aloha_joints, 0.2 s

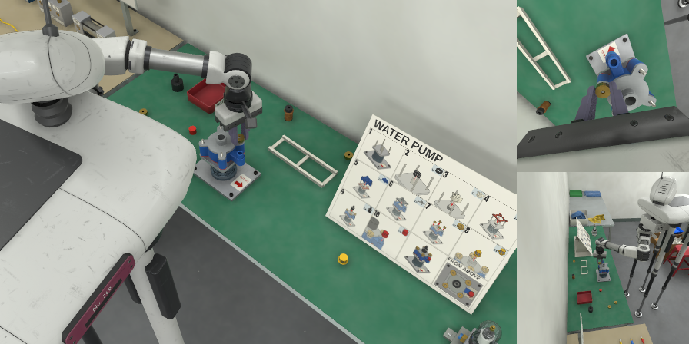R joints -58 103 94 122 81 80 -127, 647 -22 144, 0 1 -100, -89 45 1, 23. Torso joints 668. Base. Camera -206 -543 1250, 55 30 -78, 47 -88 -1
[-1.006, 1.799, 1.645, 2.134, 1.416, 1.398, -2.212, 0.21, 0.668, 0.000, 0.000, 0.000]

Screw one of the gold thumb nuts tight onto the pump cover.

[-1.007, 1.772, 1.631, 2.128, 1.427, 1.425, -1.704, 0.13, 0.668, 0.000, 0.000, 0.000]
